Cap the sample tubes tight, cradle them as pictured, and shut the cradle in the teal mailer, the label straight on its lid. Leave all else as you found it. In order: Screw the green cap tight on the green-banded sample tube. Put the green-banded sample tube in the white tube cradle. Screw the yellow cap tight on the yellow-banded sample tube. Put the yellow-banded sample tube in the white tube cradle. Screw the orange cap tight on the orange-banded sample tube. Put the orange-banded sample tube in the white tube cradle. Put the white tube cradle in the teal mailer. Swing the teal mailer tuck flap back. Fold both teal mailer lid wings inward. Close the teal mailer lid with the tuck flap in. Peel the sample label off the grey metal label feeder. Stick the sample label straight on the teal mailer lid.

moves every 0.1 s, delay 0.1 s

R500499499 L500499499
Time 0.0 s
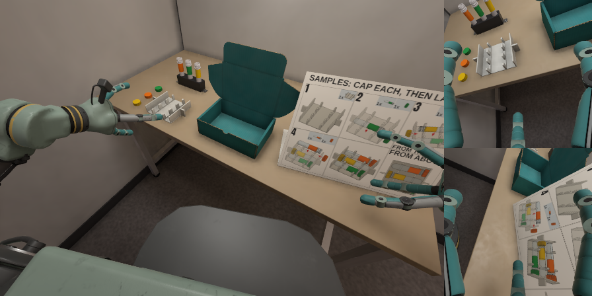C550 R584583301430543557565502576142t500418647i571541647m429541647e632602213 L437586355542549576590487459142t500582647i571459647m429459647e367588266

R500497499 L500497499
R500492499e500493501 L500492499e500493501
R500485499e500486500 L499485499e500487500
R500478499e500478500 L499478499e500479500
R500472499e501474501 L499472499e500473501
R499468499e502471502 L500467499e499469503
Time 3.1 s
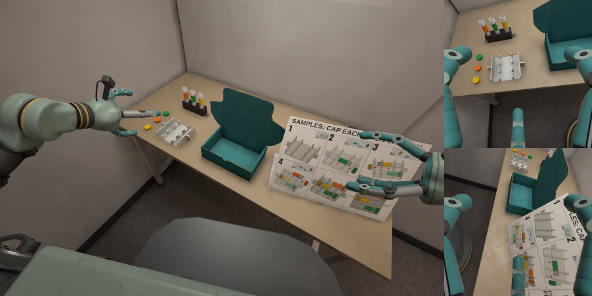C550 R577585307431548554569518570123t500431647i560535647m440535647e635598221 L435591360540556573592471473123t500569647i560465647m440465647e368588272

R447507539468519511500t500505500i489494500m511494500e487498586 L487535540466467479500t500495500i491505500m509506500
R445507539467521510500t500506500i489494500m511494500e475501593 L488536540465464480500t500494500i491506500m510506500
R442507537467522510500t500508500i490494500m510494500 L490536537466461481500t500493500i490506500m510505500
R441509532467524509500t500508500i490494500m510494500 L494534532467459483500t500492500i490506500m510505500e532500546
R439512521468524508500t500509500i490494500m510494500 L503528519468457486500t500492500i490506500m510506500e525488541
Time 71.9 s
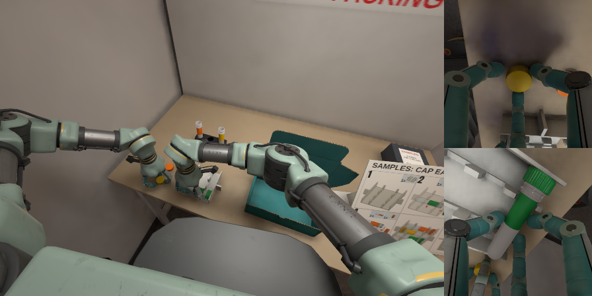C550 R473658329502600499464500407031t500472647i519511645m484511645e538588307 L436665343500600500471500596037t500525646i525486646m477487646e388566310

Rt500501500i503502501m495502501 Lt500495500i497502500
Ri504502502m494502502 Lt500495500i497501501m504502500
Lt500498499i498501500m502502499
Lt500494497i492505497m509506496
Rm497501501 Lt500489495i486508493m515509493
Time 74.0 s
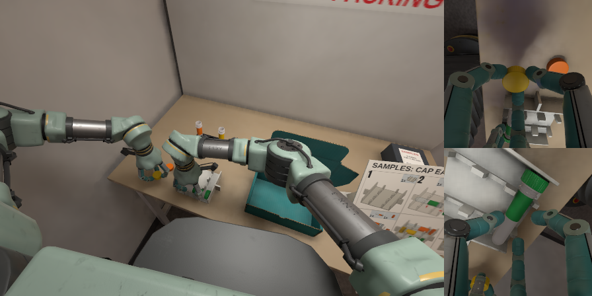C550 R473654329502600499464500407043t500470647i525514647m475515647e538585308 L437653343500600500469500595029t500520646i521488646m480489646e385561308

R503461499500501501500 L525464516500468500500
R509452497502505504500 L532454521500459500500
R517449494503510508500 L536449523500453501500
R529449491505517514500 L539451525500450501500t500489495i486509493m516508492
R538449488506523519500 L543456527500448500500
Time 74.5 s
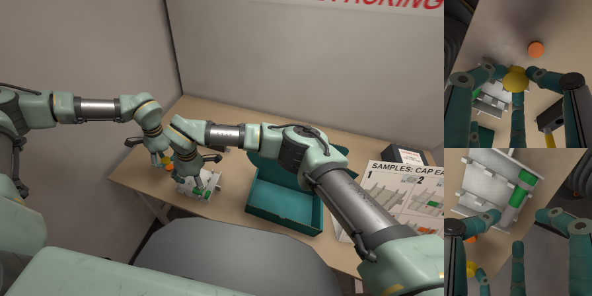C550 R476637328496600502458500409052t500466647i529517647m470517647e545577311 L448637351500600500425500566029t500520646i521488646m480489646e391556314

R545450486506527523500e579515492 L548468530500448500500
R547450485505528525500e577521484 L553479532500447500500
R546453486503527525500 L556489533500446500500
R542457487501524523500 L558495535500446500500
R532467490500518518500 L559498536501446500500
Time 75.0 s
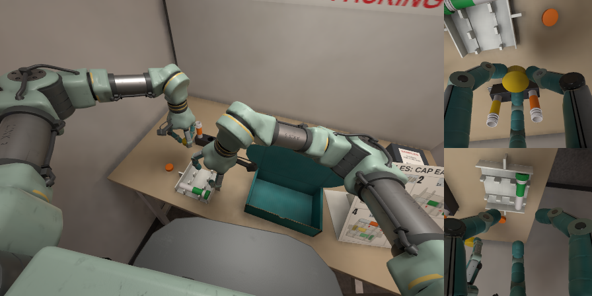C550 R493616323466593517429487431052t500466647i529517647m470517647e576582308 L469626365500600499400500494029t500520646i522489646m481488646e408554326

R521478493500512513500 L559499535501446500500
R511488496500507507500 L556499533501448500500
L552499531501453500500
L542502528501464500500i484507493m515509493
L531504525501475500500
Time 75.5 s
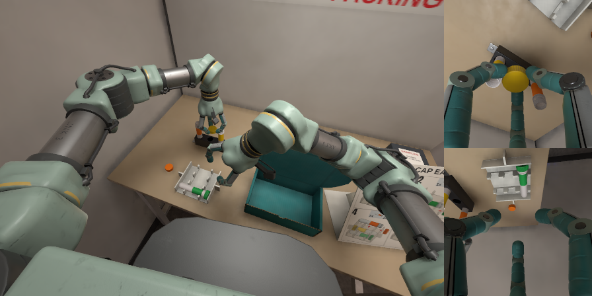C550 R500608321456587523422475443052t500466647i529517647m470517647e589587302 L492626381500600499432499427029t500520646i522489646m481488646e436558334

L519506520501486500500
L510506515
L504504508
hold
hold
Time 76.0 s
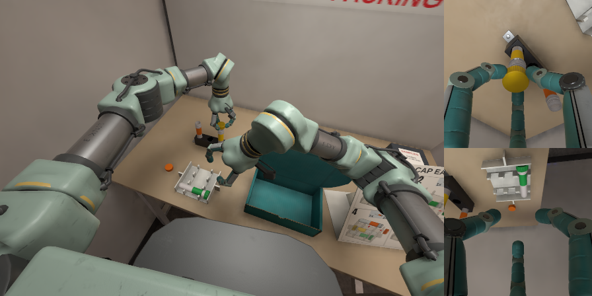C550 R500608321456587523422475443052t500466647i529517647m470517647e588587302 L499629388500600499445499416029t500520646i521488646m480488646e453561335

hold
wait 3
L498498498
hold
hold
hold
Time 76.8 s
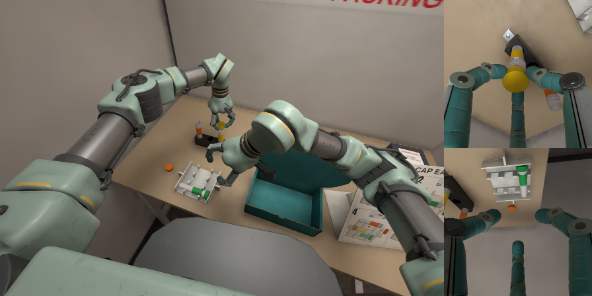C550 R500608321456587523422475443052t500466647i529517647m470517647e588587302 L499629388500600500445500417029t500520646i521488646m480488646e453561335

L500499498
hold
L500500498i485509492
L500501497
L500503496
L500504496
L500503496
hold
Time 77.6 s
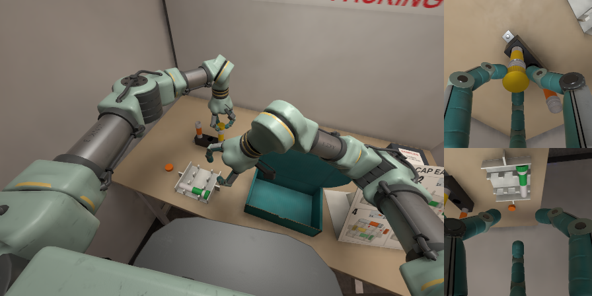C550 R500608321456587523422475443052t500466647i529517647m470517647e588587302 L499630388500600500445500417029t500520646i521488645m480488646e453562335

hold
hold
L499499498
hold
L498499498
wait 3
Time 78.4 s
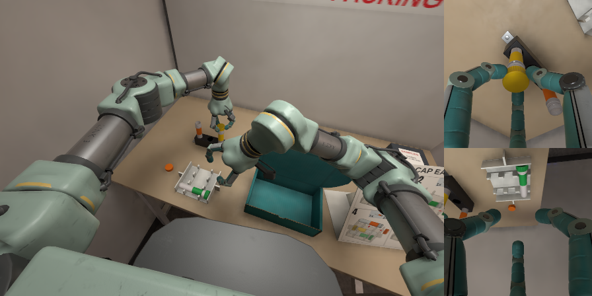C550 R500608321456587523422475443052t500466647i529517647m470517647e588587302 L499631388500600500445500417029t500520646i521488645m480488646e452562335

L500498497
L501498497
hold
hold
L500498498
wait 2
L500498499
hold
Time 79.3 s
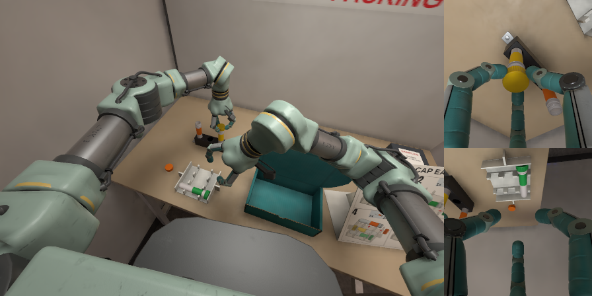C550 R500608321456587523422475443052t500466647i529517647m470517647e588587302 L499631387500600500445500417029t500520646i521488645m480488646e452562335

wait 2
Lt500486494i482510491m519510490
L499499498t500481491i476513487m525514486
L499500498t500481490i476513486m525514484
L499501498
L500503498i475514486
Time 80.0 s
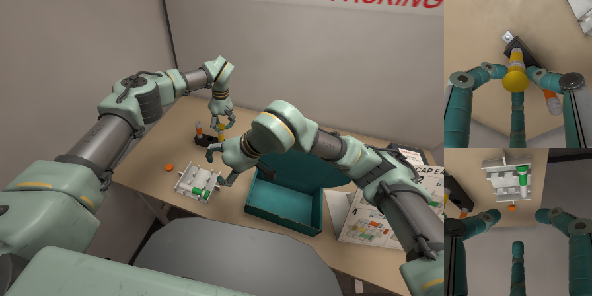C550 R500608321456587523422475443052t500466647i529517647m470517647e588587302 L499631388500600500445500417028t500519646i521488645m481489646e452562335

L500504498m525514485
L500505498
hold
L500501498
hold
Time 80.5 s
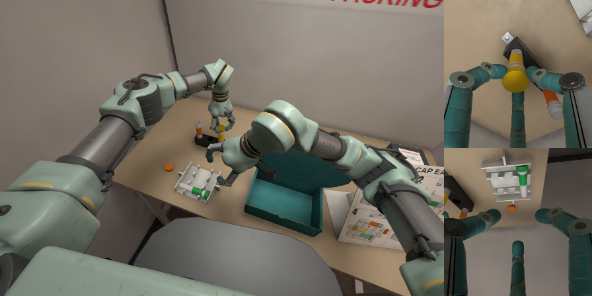C550 R500608321456587523422475443052t500466647i529517647m470517647e588587302 L499633388500600500445500417028t500519646i521488645m481489645e453564335

hold
hold
L498499494502500499500t500480490i473515484m526514484
L497499490505501498500t500479489i473515483m527514483
L494500485508505497500
L494500482509513497500i473516483
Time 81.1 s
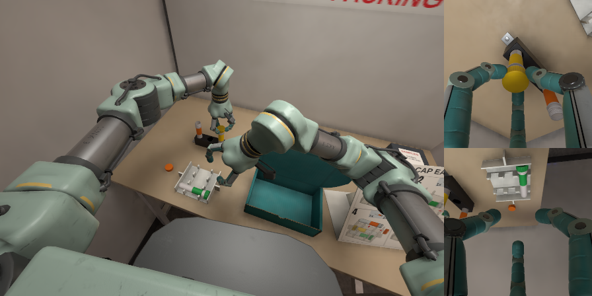C550 R500608321456587523422475443052t500466647i529517647m470517647e588587302 L499633387501600502445502417028t500519646i521488645m481489645e449564335

L495499486508531499500e475505499
L497499490505550503500
L498499492503564506500t500482490i475519483
L499499493502570508500
L499499492502572509500t500483491i476521483m530514482
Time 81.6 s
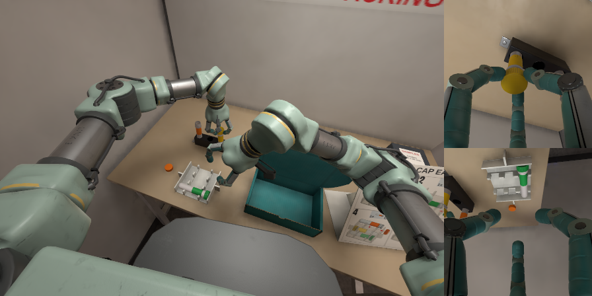C550 R500608321456587522422475443052t500466647i529517647m470517647e588586301 L497633383504599512412509454028t500517645i519484645m479488646e438563333

L499499492502573509500
R499498497 L499499492502574509500i478522484m533512482
L499499492501574509500
L499499492501573509500i481520485
L499499492501573509500t500479488i479516485m532515482
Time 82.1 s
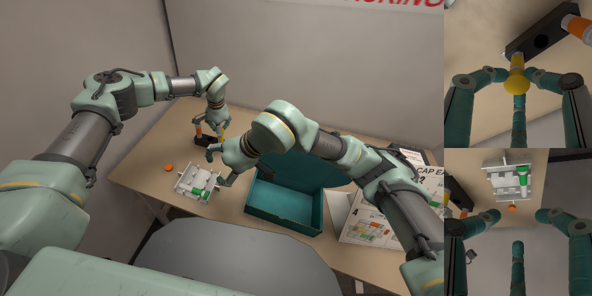C550 R499608320456587522422475443052t500466647i529517647m470517647e588586301 L497633383504599513416497555028t500519646i516487645m476489646e439559333

L498499491501573509500
L498499491501573509500
L498499491501573509500
L498499492501574509500
L498499491501574509500
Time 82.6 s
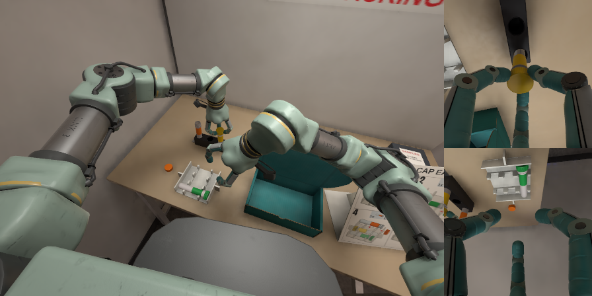C550 R499608320456587522422475443052t500466647i529517647m470517647e588586301 L497633383504599512508487599028t500523647i516490644m476495646e440555334

L498499491501573509500
L497499491502573509500
L497499492502573509500
L496499492502573510500
L496499493502573510500i472510484m525511484
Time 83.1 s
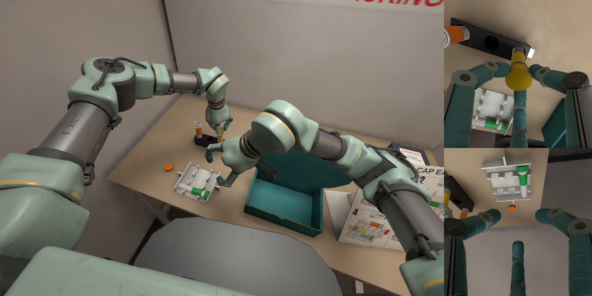C550 R499608320456587522422475443052t500466647i529517647m470517647e588586301 L497634383505599513592490538028t500524647i522493645m482493645e440552334

L497499493502573510500
L497499494501573509500m522514485
L497499494501573509500t500477488m521516484
L497499494502572509500
L497499494502570509500t500479489i468511483m521518483
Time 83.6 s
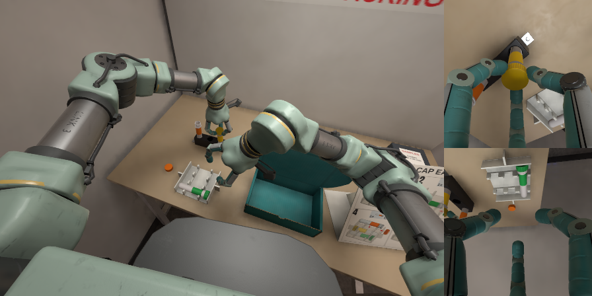C550 R499608321456587523422475443052t500466647i529517647m470517647e588586301 L497634383505599512571505429028t500520646i525491646m485489645e442550334

L498499494502564508500
L499499497501547506500t500481491
L500498501500528504500m524520482
L500498501t501483491i470518482m525519482
L500498500499505501500i471519481m526517482
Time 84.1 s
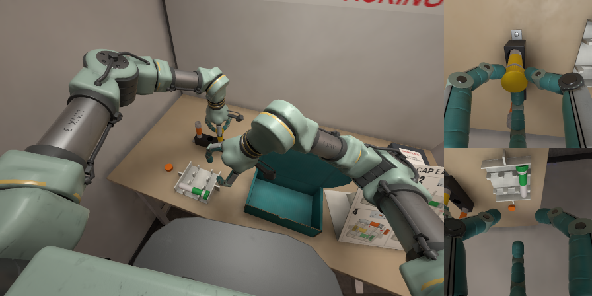C550 R500608321456587523422475443052t500466647i529517647m470517647e588586302 L498634384505599511505511401027t500518646i521486645m480490646e444549335

Lm527514482
hold
Li473518482m529514482
Lt500486493i479514488m523511487
Lt500495498i492505497m508504497
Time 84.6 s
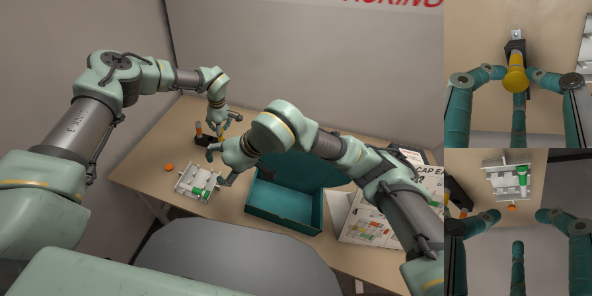C550 R500608321456587523422475443052t500466647i529517647m470517647e588586302 L498634384505599511502511401027t500519646i520487645m480490646e444550335

Lt500501500i500499500m499500500
Lt500502500i501499500m498500500
Lt500503500i502499500m498500500
Lt500504500i503499500m497499500
Lt500508500i506498500m495497500
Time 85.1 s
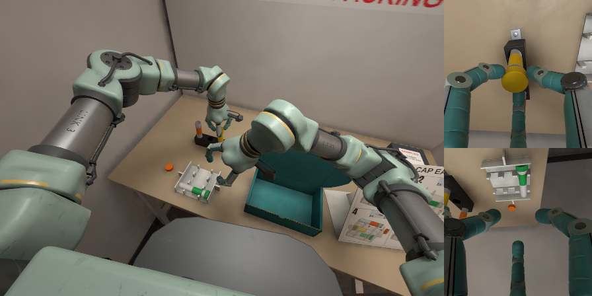C550 R500608321456587523422475443052t500466647i529517647m470517647e588586302 L498634385505599511503510401033t500522646i523485646m478489646e445550335

Lt500507500i507498500
Lt500505500i504499500m498497500
Li499501500
L500498499500498500500
L500498499500488499500
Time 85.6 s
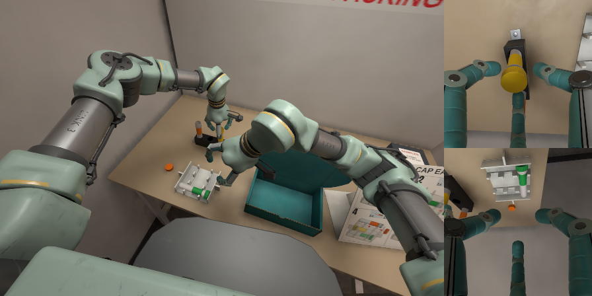C550 R500608321456587523422475443052t500466647i529517647m470517647e588586302 L498634385504599510503510401046t500530646i528484646m473485646e445550335

L500499499499475498500
L500499498499457496500
L500499498498442494500
L500498498498433493500
L500499498497429492500
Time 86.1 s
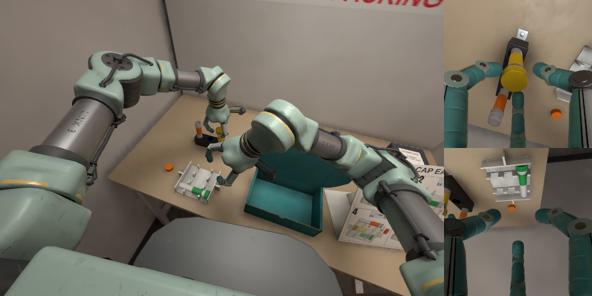C550 R500608321456587523422475443052t500466647i529517647m470517647e588586302 L498634385504599511553507415045t500530646i527484646m473485646e445550335

L500499498497428492500
L500499499497428492500
L500498499497429492500
L500498499498429492500
L500498498498429493500
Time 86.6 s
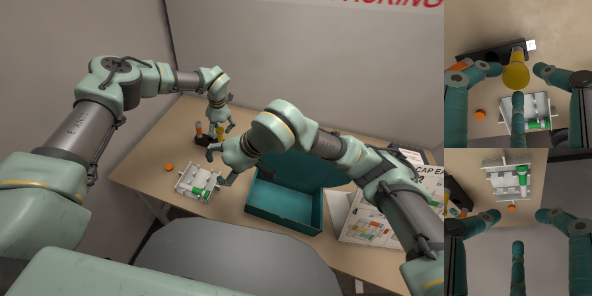C550 R500608321456587523422475443052t500466647i529517647m470517647e588586302 L498634385504599510600495504045t500530646i527484646m473485646e444552335

L500499498497428493500
L500499498497428492500
L500499498497428492500
L500498498497429492500
L500498498497429492500
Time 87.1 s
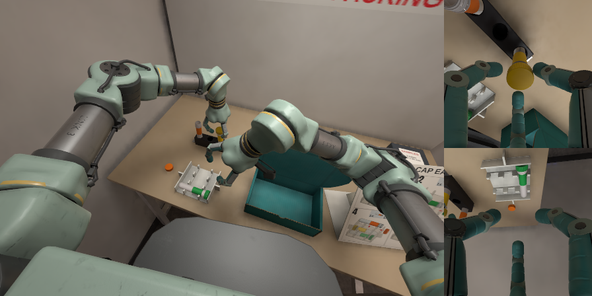C550 R500608321456587523422475443052t500466647i529517647m470517647e588586302 L498634385504599511545489589045t500530646i527484646m473485646e443554335

L499498499497428493500
L500499499497428493500
L500499499497428493500
L500499498498429492500
L499498498498428492500
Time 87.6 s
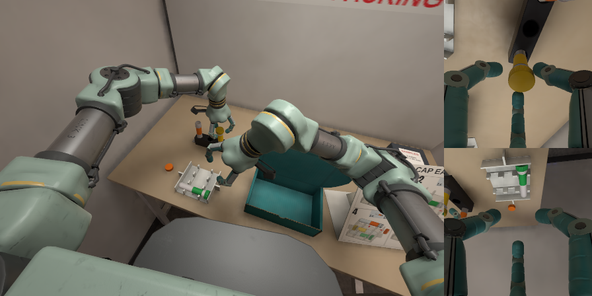C550 R500608321456587523422475443052t500466647i529517647m470517647e588586302 L498634385504599510444494582045t500530646i527484646m473485646e442557335

L500498498497428492500
L500498498497428492500
L500499499497431493500
L500499498498441494500
L501499498498454495500
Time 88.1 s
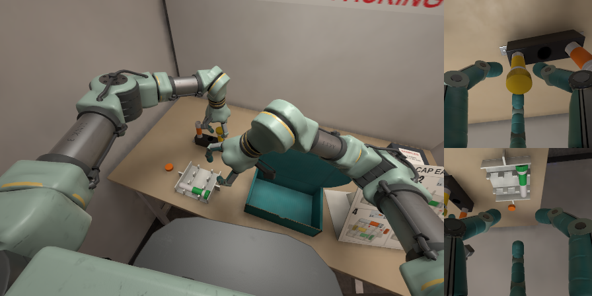C550 R500608321456587523422475443052t500466647i529517647m470517647e588586302 L498634385504599511401506484045t500530646i527484646m473485646e441561335

L500498498499472497500
hold
hold
L500499499500499500500
hold
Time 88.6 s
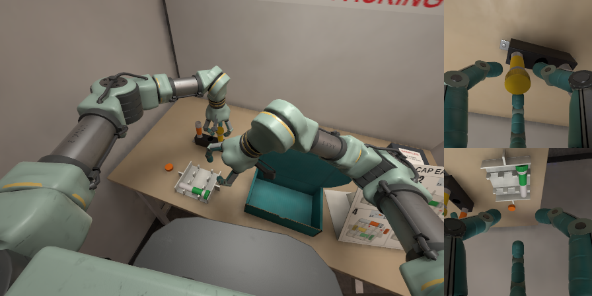C550 R500608321456587523422475443052t500466647i529517647m470517647e588586302 L498634385504599511408508461045t500530646i527484646m473485646e441562334

hold
Lt500497500i498501500m503502500
Lt500496500i492505500m504502500
Li492504501
Lt500496500i497502500m499500500
Lt500496500i498501500m499500500
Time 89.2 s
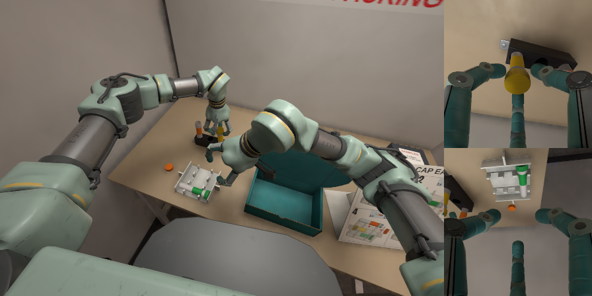C550 R500608321456587523422475443052t500466647i529517647m470517647e588586302 L498634385504599511409508460037t500527646i521488646m476486647e441562334

Li499501500
Lt500498499i495503498m506503498
Lt500489495i483510492m519511492
Lt500479489i472516481m531518482
L500498498t500473484i465519472m538521473
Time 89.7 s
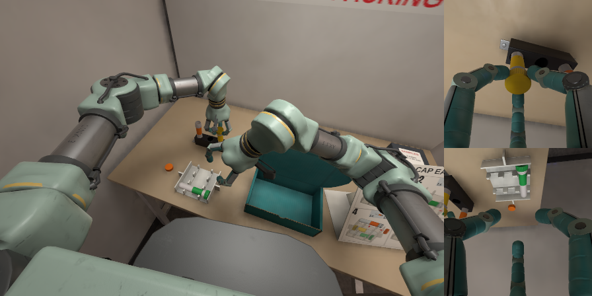C550 R500608321456587523422475443052t500466647i529517647m470517647e588586302 L498634385504599511409508460030t500521645i518490646m476487646e441562334

L500498497t500474485i466518474m537520474
L498498494500503500500t500475486i467517476m536520475
L497498491501508501500t500476486i468517476
L497499491501524503500m536520476
L498499492501542505500t500478487i469517477m535519476
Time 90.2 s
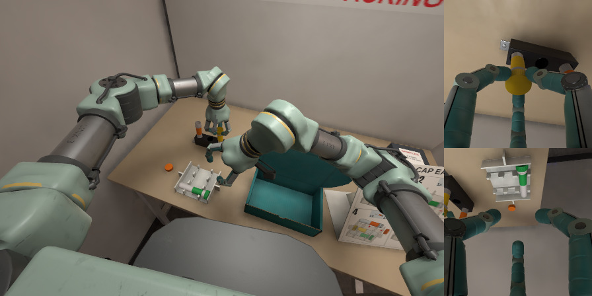C550 R500608321456587523422475443052t500466647i529517647m470517647e588586302 L498634384504599511407508463027t500519644i516491645m477488646e440562334

L498499493501558507500t500479488i471518478m536518477
L498498494502567508500
L498499494502571508500i473518479m537516477
L498499494502572509500i474518480
L499499494502572509500m538515477
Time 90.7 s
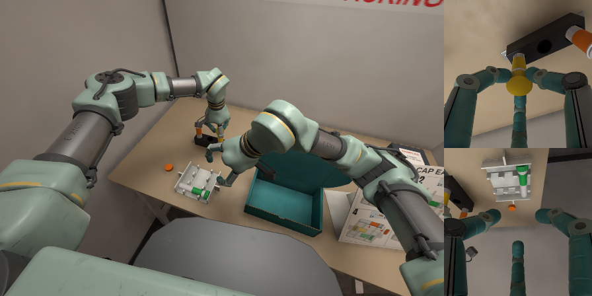C550 R500608321456587523422475443052t500466647i529517647m470517647e588586301 L497634383504599512408499540027t500519644i514490644m474489646e439559334

L499499494502573509500m538514477
L499499493502573509500m539514476
L499499493502573509500t500476487i474517480m541514475
L499499492501572509500t500474486i473517479m541514474
L498499492501572509500t500472485i472516478
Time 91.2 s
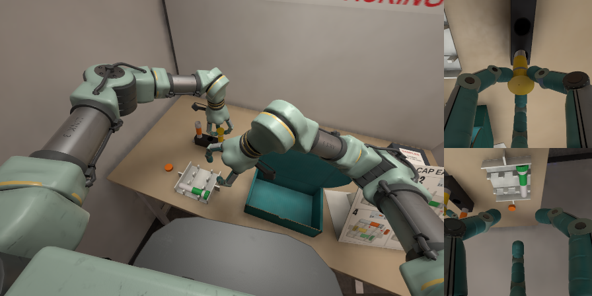C550 R500608321456587522422475443052t500466647i529517647m470517647e588586301 L497634383505599512491488599027t500522645i514493644m475491646e440555334

L498499491501572509500t499473485
L498500491502573509500i469514476m535516476
L498500491502573509500t500473485i469513477m533516477
L497500490501573509500
L497500490501573509500
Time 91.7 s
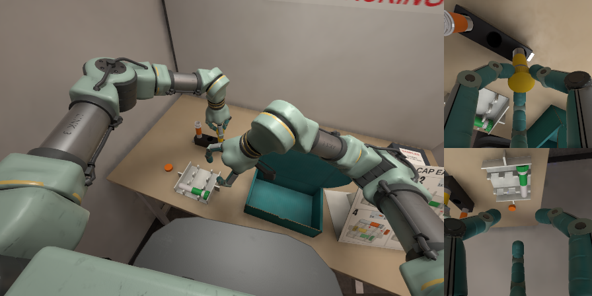C550 R499608320456587522422475443052t500466647i529517647m470517647e588586301 L497634384505599513583489555027t500525646i518497645m480491645e441552334

L497500491501572509500
L496500491501569509500t500471484i463510475m529517477
L496500491501563508500
L497499494501546506500t500471484i462512474m530518477
L498499497500528504500
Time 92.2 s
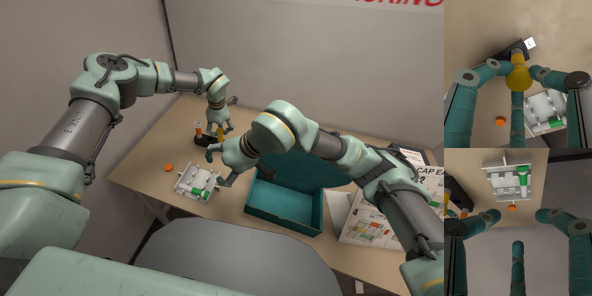C550 R499608320456587522422475443052t500466647i529517647m470517647e588586301 L498634384505599512591501458027t500524645i521496645m482490645e442550334

L497499496499513503500
hold
hold
hold
Lt500474486i467519475
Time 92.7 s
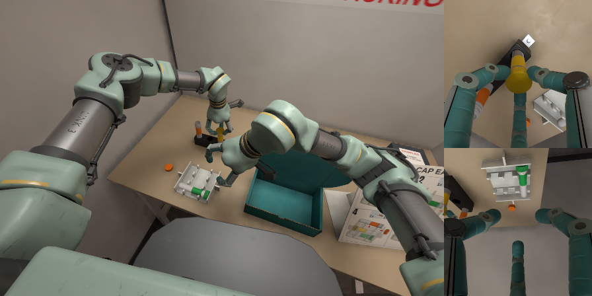C550 R499608321456587523422475443052t500466647i529517647m470517647e588586301 L498634385504599512578504438027t500522645i518491645m479491645e444551334

Lt500480490i474515483m527513484
Lt500493497i490505496m510505496
Lt500501500i500499500m499500500
Lt500502500i501499500m499499500
Lt500503500i501499500m497499500
Lt500504500i500500499m496498500
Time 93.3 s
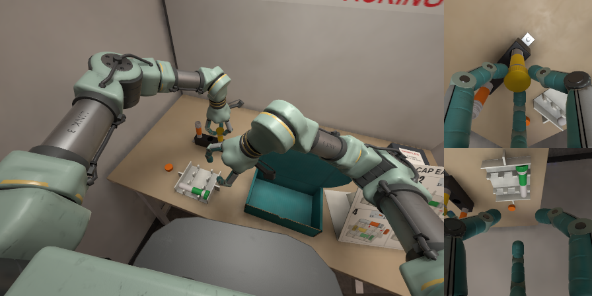C550 R500608321456587523422475443052t500466647i529517647m470517647e588586302 L498634385504599511578504437032t500524645i522489647m478490645e444550335

Lt500505501i503497499m496496501
Li503496499
L500500499500499500500t500503501i503496500m499497501
L500499499500490499500m499498500
L500498499499479497500i500499500
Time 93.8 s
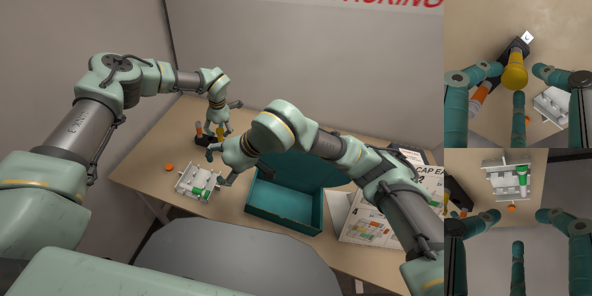C550 R500608321456587523422475443052t500466647i529517647m470517647e588586302 L498635384504599511578504437044t500529646i527485646m474486646e445551335

L500497499498462496500i499500500
L499497499498448494500t500501500m500499500
L500497499498438494500
L500497498498435493500
L500497498497434493500
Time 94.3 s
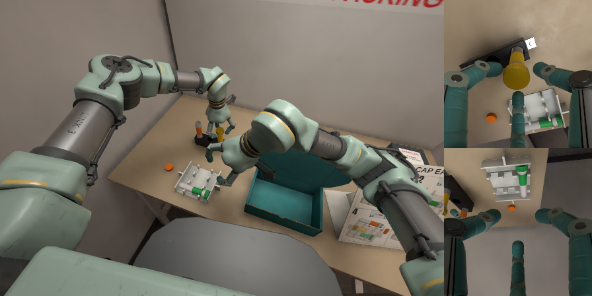C550 R500608321456587523422475443052t500466647i529517647m470517647e588586302 L498634385504599511600496498046t500531646i527484646m473485646e444552335

L500497498498434493500
L500497499498434493500
L500498498498434493500
L500498498497434492500
L500498498497436493500
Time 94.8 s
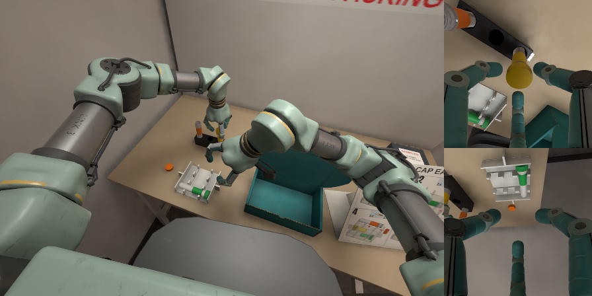C550 R500608321456587523422475443052t500466647i529517647m470517647e588586302 L498634385504599511565489575046t500531646i527484646m473485646e443553335

L500497499498446494500
L500497499499458496500
L500498499499475497500
hold
hold
